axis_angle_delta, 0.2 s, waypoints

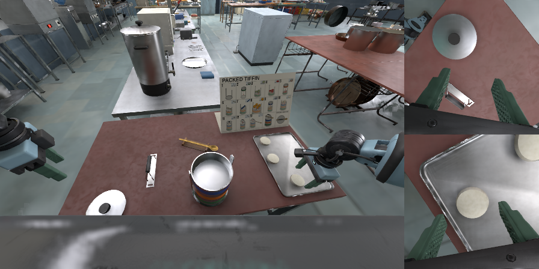R 366 -411 66, 0 0 -100, 100 -5 0, 74. L 311 399 247, 0 0 -100, 77 64 0, 60. Base. Head 0 49. Camera 132 0 587, 66 0 -75, 0 -100 0

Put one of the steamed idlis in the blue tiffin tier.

right position: 0.1 0.0 -2.5; rotation: 0.39 -0.92 0.02 0.1
left position: 0.0 0.0 0.0
base: 0.0 0.0 0.0
head: 0.0 -0.1
